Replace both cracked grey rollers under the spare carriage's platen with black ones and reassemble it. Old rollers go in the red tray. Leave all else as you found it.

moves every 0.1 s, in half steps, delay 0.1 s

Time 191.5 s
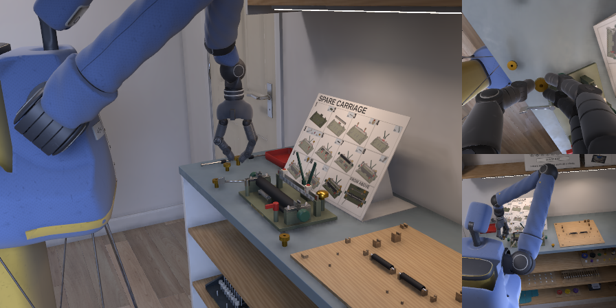C517 R498620632500600500599500483014t500482676i515519678m485518678e501477537

R450498572500540500500e508510566
R452500570502538502500e507514564
R453504565502536502500
R461510552500532500500
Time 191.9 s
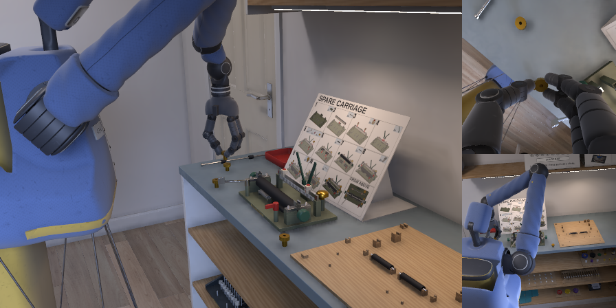C517 R488620647500600500590500456014t500482676i515519678m485518678e502478552

R471522539500526500500
R480546527
R486568518502504500500
R493574509
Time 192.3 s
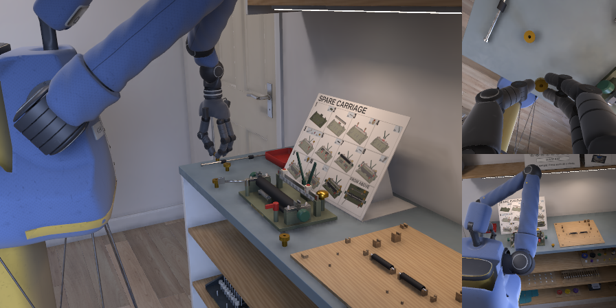C517 R482627656500600499580500440014t500482676i515519678m485518678e505485565

R496566503e522542527
R496546501
R496526501t500502499m500498499
Rt500501500i500499500m500499500
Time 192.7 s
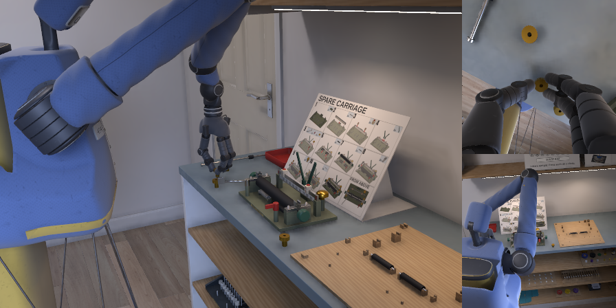C517 R481639656500600500580500440014t500482676i515519678m485518678e508491570

R498502500t500499500i500501500m500501500
Rt500498500i500503500m500503500
Rt500497500i500504500m500504500
R498498502t500496500i500505500m500505500
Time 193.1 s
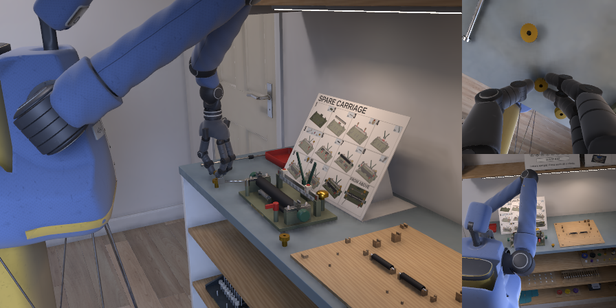C517 R481641656500600500580500440018t500480677i515521678m485519678e509492570

Rt500495500m500504500
Ri500502500m500503500
hold
hold
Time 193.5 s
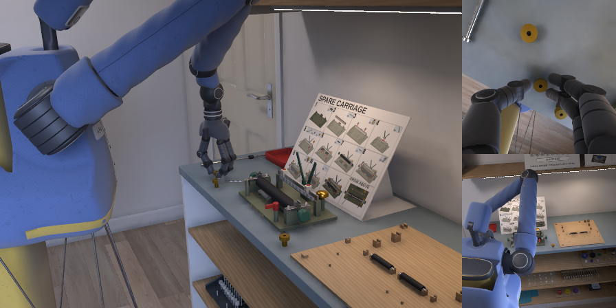C517 R481641656500600500580500440028t500474677i515525678m485524678e509492570

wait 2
R496472503
R498446500
R505424493
R516422482498502500500t500504500i500495500m500496500
